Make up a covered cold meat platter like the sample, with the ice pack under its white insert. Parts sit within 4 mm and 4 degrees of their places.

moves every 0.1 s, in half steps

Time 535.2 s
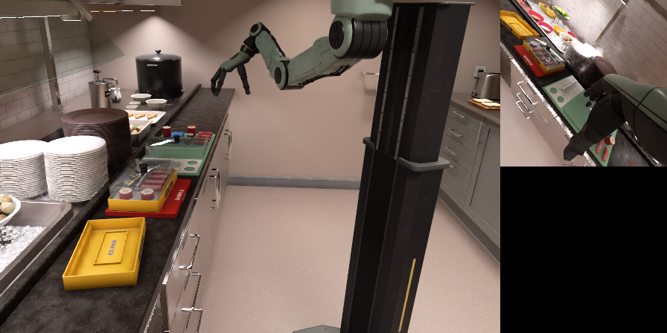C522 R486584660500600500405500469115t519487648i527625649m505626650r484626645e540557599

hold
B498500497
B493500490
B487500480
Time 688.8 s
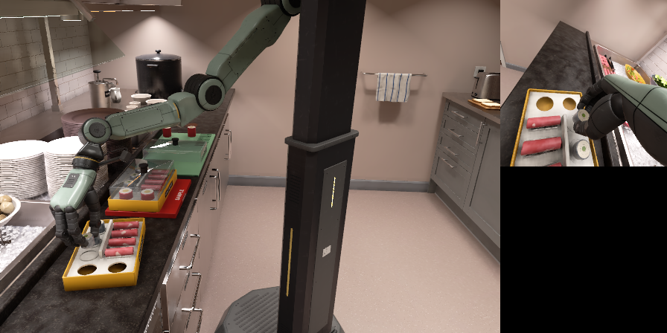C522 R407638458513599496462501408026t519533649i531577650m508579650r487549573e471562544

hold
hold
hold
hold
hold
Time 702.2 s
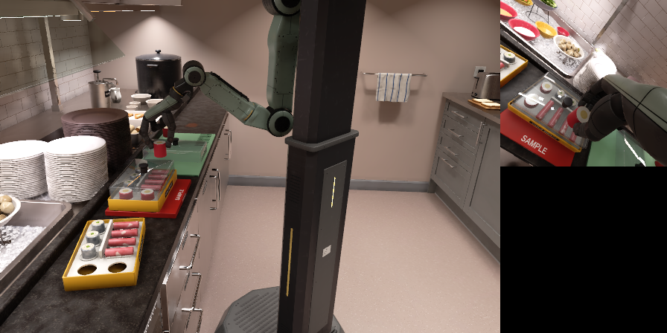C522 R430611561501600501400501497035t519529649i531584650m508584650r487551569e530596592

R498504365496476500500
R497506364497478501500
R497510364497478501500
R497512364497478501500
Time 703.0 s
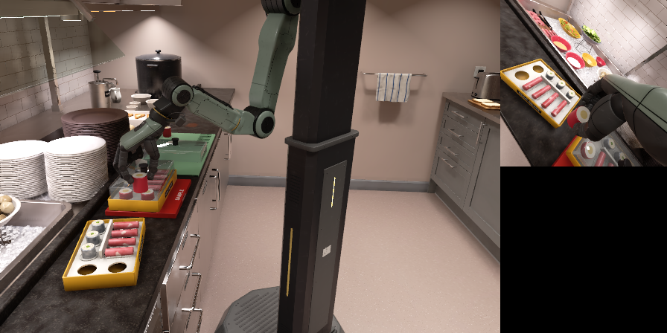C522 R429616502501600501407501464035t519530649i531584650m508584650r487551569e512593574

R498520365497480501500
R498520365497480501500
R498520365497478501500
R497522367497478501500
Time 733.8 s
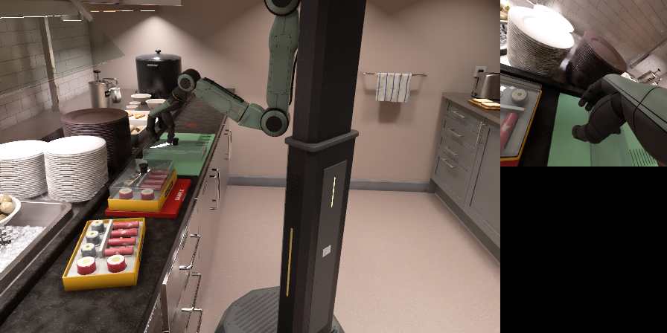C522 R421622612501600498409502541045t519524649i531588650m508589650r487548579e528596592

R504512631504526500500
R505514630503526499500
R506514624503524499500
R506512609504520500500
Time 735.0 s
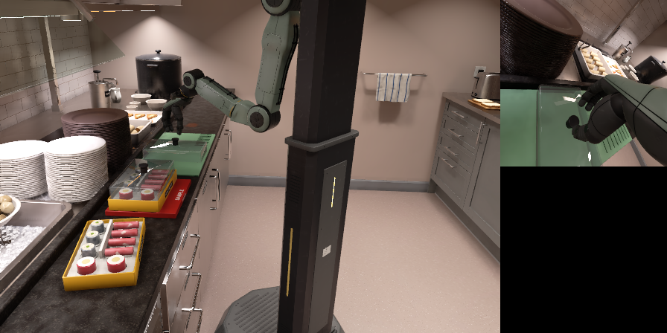C522 R423627660500600500426500567045t519524649i531588650m508589650r487548579e518595600

R500512500t500503500i500498500m500498500
R501524498t500505500i500495500m500495500
R504532498
R503532499502502501500i500499500m500499500
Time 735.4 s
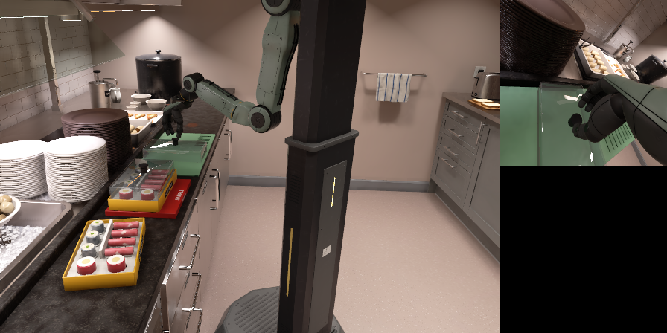C522 R423631659500600500426500567037t519528649i531584650m508585650r487548579e519596599

R503526499t501506499i500498500m500498500r500500497
R501520498t500501500i500499500m500499500r500500501
Rt500504499i500497499m500497499r500500499
Rt500497500i500501500m500499500r500500502
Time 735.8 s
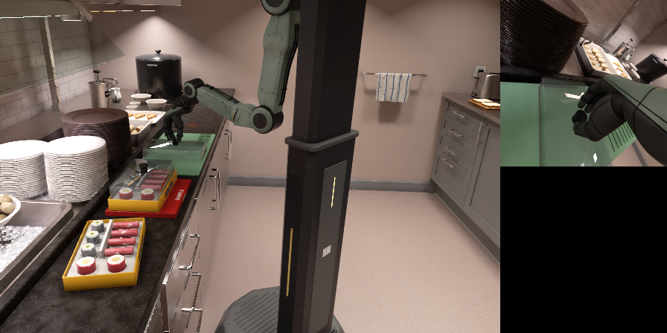C522 R423636659500600500427500568032t520531648i531582650m508583650r487548579e521596598

Rt500498500i500501500
R500500500m500501501
Rt500500501i500499500m500499500
Rt500504500i500496500m500495500
hold
Rt500505500i500496500m500495500
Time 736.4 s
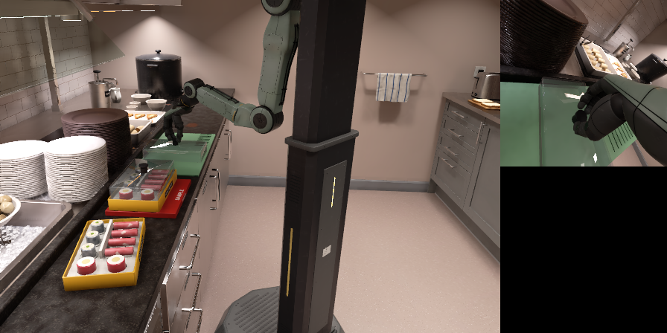C522 R423636659500600500427500568028t520532649i531579650m508578650r487548580e521596598

Rt500499500i500496500m500495500
Rt500499500i500496500m500495500
Ri500496500m501500500
Ri500496500m500501499
Rt500502500i500501500m500498499
Rt501513497i499496498m499492498r500500498
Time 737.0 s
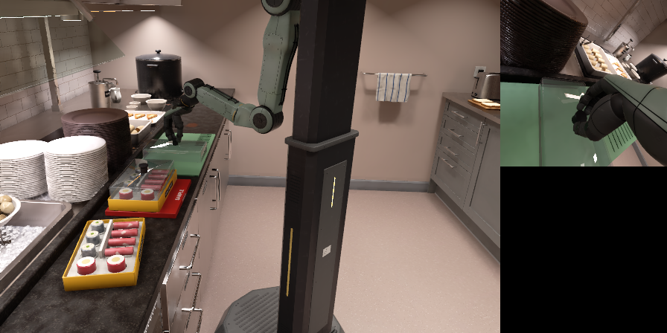C522 R423636659500600500427500568025t520531649i531576650m508576650r487548580e521596598

Rt502522494i498491497m499488496r500500496
Rt502522494i498489497
Rt502522494i499489497m500488496r500500496
Rm500488495r500500497
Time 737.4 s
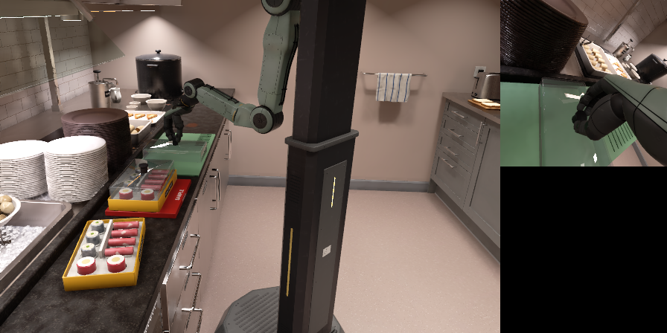C522 R423636659500600501426499568021t520534648i531574650m508574650r487549575e521596598

Rt502523493r500500497
Rm499487495r500500497
Rt502524492i498489496r500501497
R500498500t502525492m499487494r500501497
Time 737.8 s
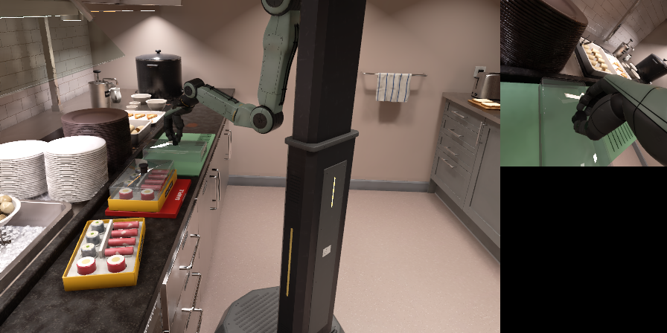C522 R423636659500600501427500568021t520534648i531574649m508574650r487549571e521596598

R501482498i498488496r500501497
R501462491500496500500t502526492m500486494
R501442468499490502500t502529490i498487495m500485493r499501498
R503430441497482501500t502530489i498486495r499502499
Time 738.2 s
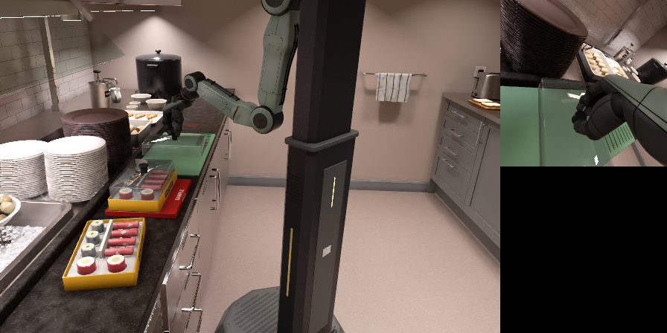C522 R424627654499600500423500564020t520534648i531573649m508574650r486550568e521596598

R505434419497476501500m499484493
R505444407496472502500r500501499
R502452401496472502500
R499456398494472501500
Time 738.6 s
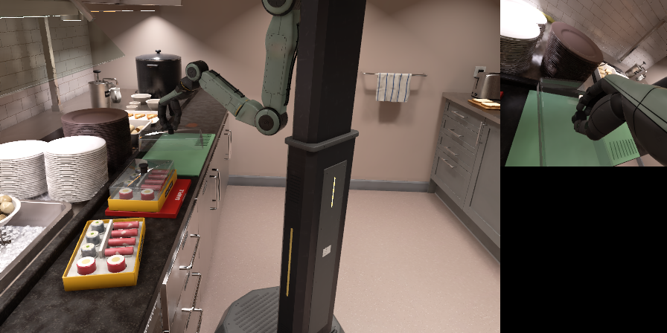C522 R424615634498600498412499547020t519535648i532573649m508574650r486552567e525596594

R496460396494470501500
R493462397494470501500
R489466395494472501500
R488468394494472501500
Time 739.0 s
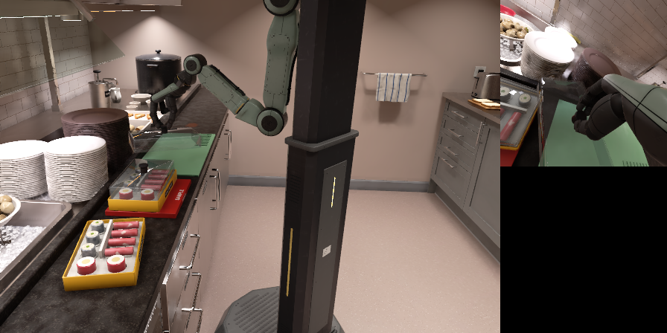C522 R423607610498600495404499527020t519535648i532573649m508574650r486552567e526596593

R486472393497472501500
R487476391498470499500
R490480390498470499500
R491482392498470499500
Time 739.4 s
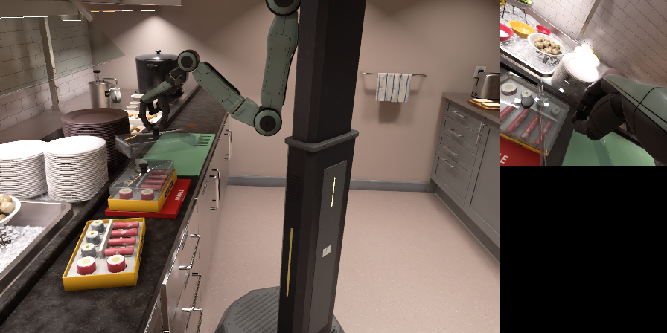C522 R420602587499600495400500505020t519535648i532573649m508574650r486552567e522596592

R493486390498470499500
R494488388498468499500
R494488388499468497500
R494490388501470498500
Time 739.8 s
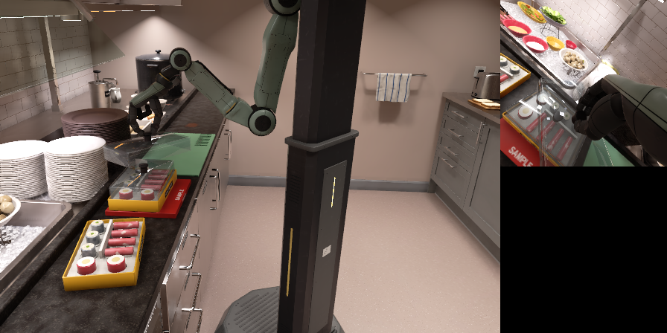C522 R419600562502600496402501481020t519535648i532573649m508574650r486552567e515595589

R494494388501470498500
R494494388501470498500
R494498388501470498500
R495500386500468500500
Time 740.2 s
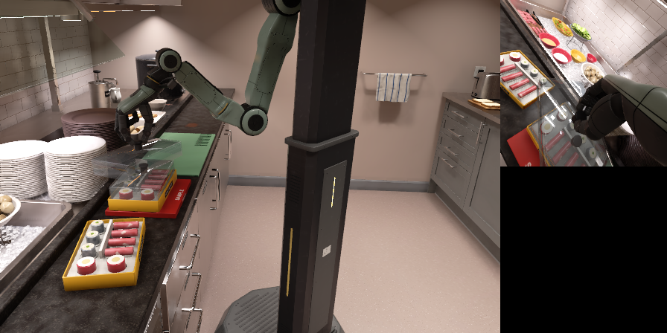C522 R418600538504600499409503459020t519535648i532573649m508574650r486552567e506593583

R495504389498470499500
R495508389498470499500t503529490m499483492
R494514388497470501500
R495518389494470501500
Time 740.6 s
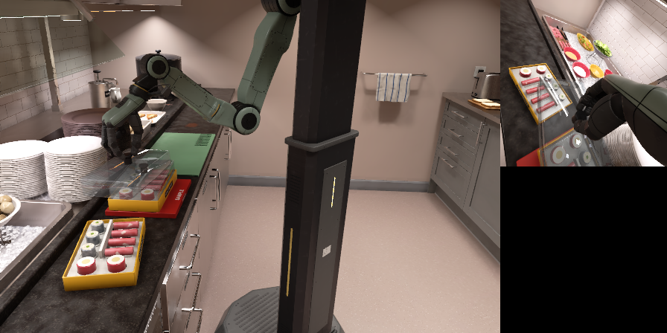C522 R417603513505600500420504439020t519535648i532573649m508574650r486552567e499590574

R496520392494470501500
R495522394496472500500
R494524391494472499500
R494524391493472500500
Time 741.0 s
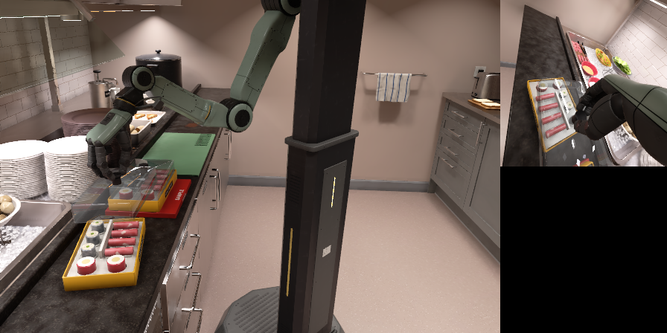C522 R416608490506600499436503423020t519535648i532573649m508574650r486552567e493585565

R494528395493472500500
R497536402494474499500
R498546423496480500500
R498550450496486500500
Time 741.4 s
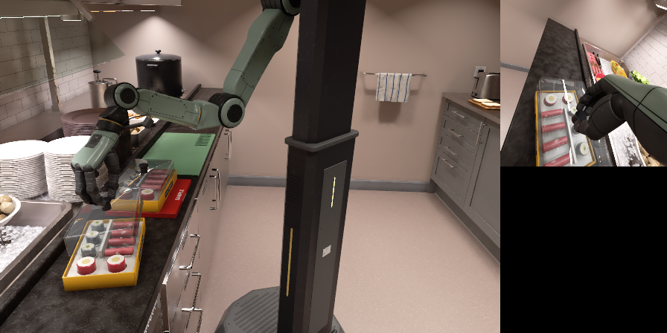C522 R415618471508600498450502413020t519535648i532573649m508574650r486552567e486579556

R500546474
R500536493
R499520502
hold
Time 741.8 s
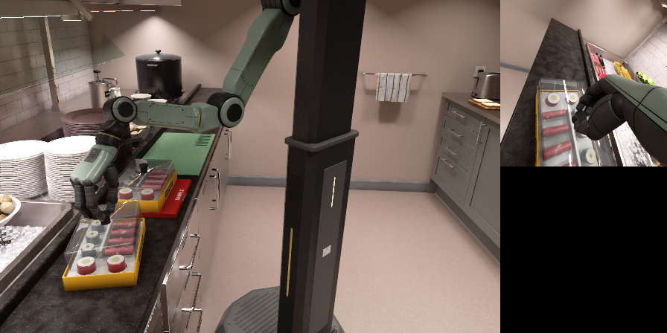C522 R415624469508600496452501412020t519535648i532573649m508574650r486552567e486578555

hold
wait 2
R502498501
Rt504529490i497487496m499482491
hold
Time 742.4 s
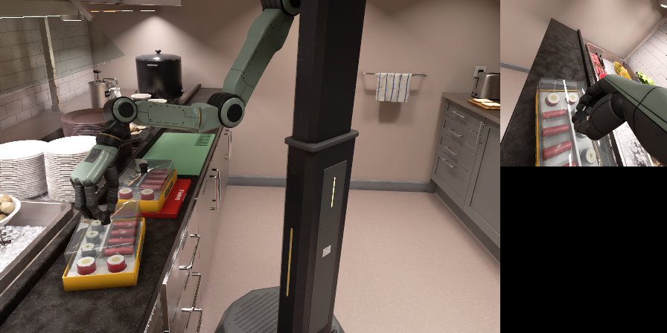C522 R415624469507600496452500413020t520535648i531573649m508574650r486552567e486579555

hold
hold
R502500501499504502500
R503504502
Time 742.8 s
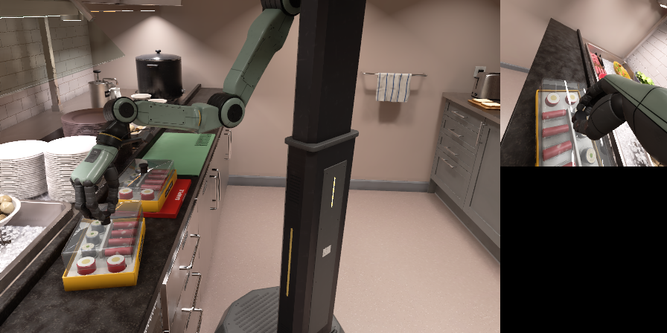C522 R415625469507600496450500413020t521534649i531574650m509574650r486552567e487579555

R503508502497502501500
R502508501
R499508502500500500500
R496504502
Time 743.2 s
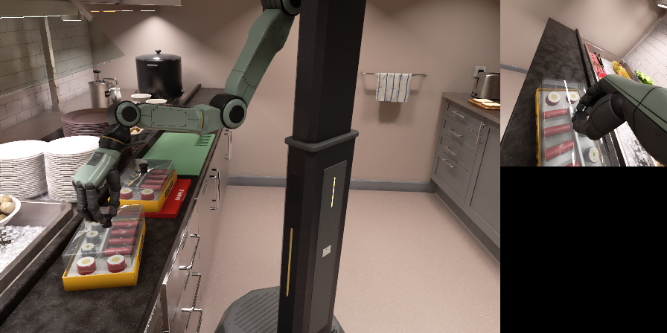C522 R415627469507600495450499414020t521534649i531574650m509574650r486552567e488580556

R492500505
R491498506
R494498506
R501504503502500504500t501530489
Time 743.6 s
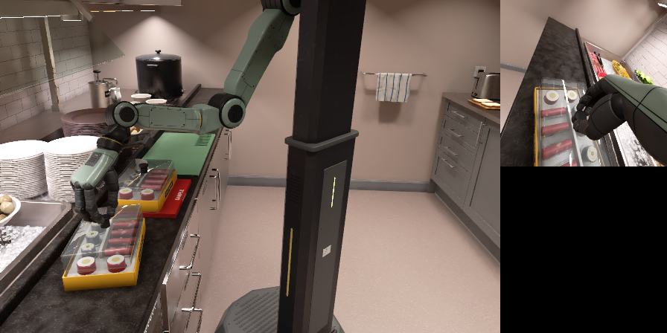C522 R414627470507600495450499413020t521534648i531574650m509574650r486552567e487579556

R504508500505500508500
R507508500502500508500
R508506498501500506500
R509506496501500506500
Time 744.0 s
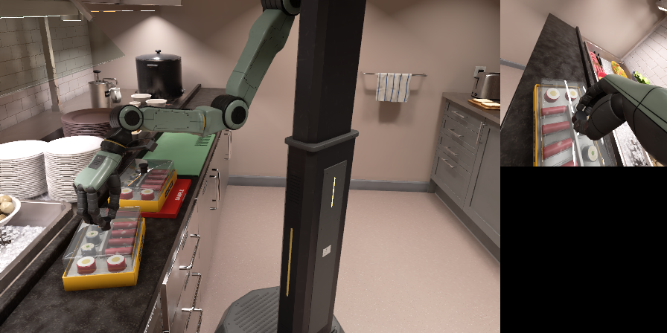C522 R415629469502600497450498413020t520534648i531573650m509574650r486552567e489581556

R507504497502500504500
hold
R503500499
R502500501
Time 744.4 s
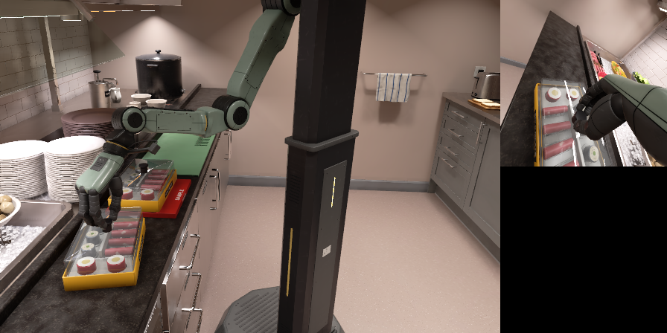C522 R416630469500600498450498413020t520534648i531574650m509574650r486552567e490581556

hold
Rt501515496i499493498m499491496
R500502500t500499500i500499500m500499500
Ri500501500m500501500
hold
Rt500501500i500501500m500501500
Rt500500499i500501500m500501500
Rt500496500i500506500m500505500r500500501
Rt500494500i499509500m500509500r500498506
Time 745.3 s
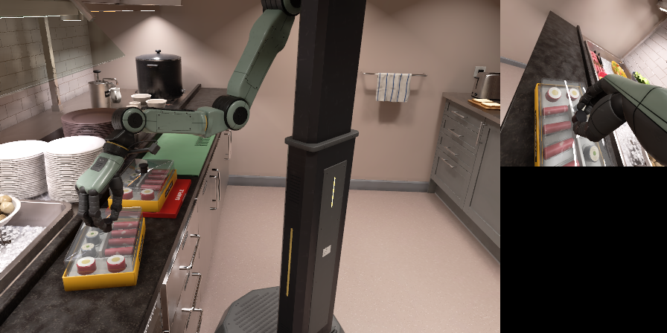C522 R416630469500600498450498413029t520530648i531578650m509579650r486552568e490581556

hold
Rt499499500i500503500m499503500r500499506
Rt499502500r500499506
Ri500499500r500499506
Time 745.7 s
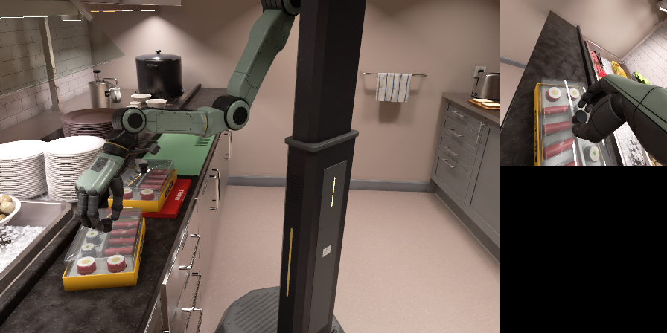C522 R416630469500600498450498413037t519528649i531584650m508584650r486549576e490581556

hold
hold
R500484500t500496500i500504500m500503500r500500501
R501466503t500493500i500507500m500507500
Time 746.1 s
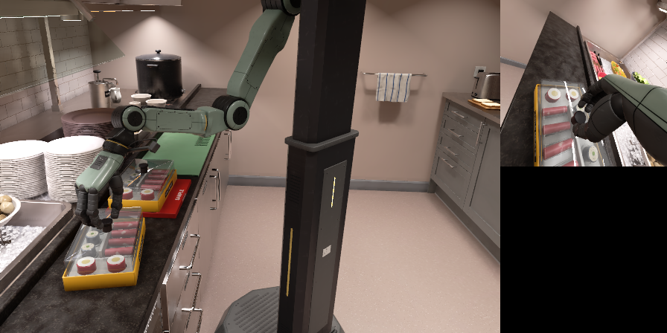C522 R416628469500600498450498413039t519527649i531585650m508585650r486549579e490581556

R505448508t500490500i500510500m500510500
R511438516t500489500i500511500m500511500
R520434533t500489500i500511500m500511500
R526434546t500489500i500511500m500511500
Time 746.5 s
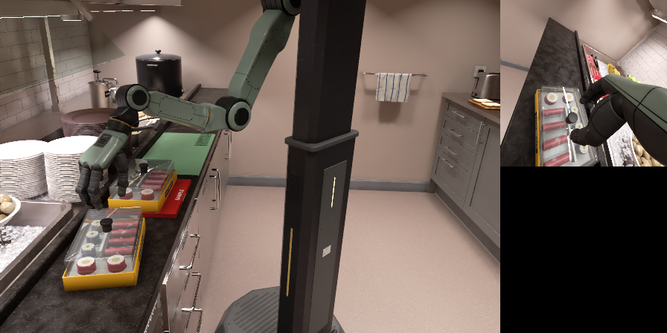C522 R419614474500600498450498413066t519514649i531599650m508599650r486549579e491582558

R525440543t500491500i500509500m500509500
R520446533m500505500
R515460526
R510474518
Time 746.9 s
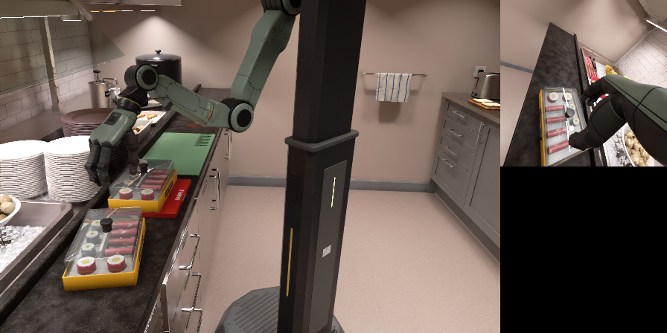C522 R423604481499600498450498413080t519507649i531606650m508605650r486549579e493584561

R504488509
R501496503
hold
hold
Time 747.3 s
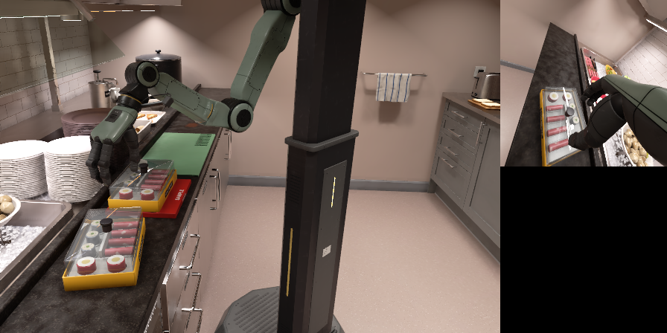C522 R423603482500600498450498413080t519507649i531606650m508605650r486549579e493584561

hold
hold
hold
hold
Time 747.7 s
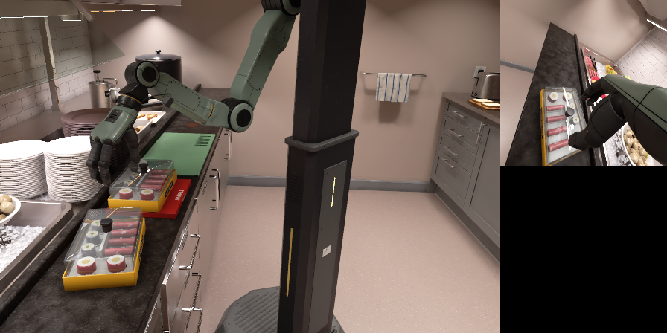C522 R423603482500600498450498413080t519507649i531606650m508605650r486549579e493584561

hold
hold
hold
hold
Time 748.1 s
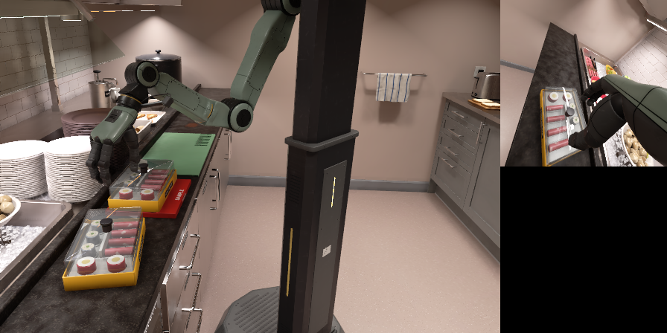C522 R423603482500600498450498413080t519507649i531606650m508605650r486549579e493584561

done
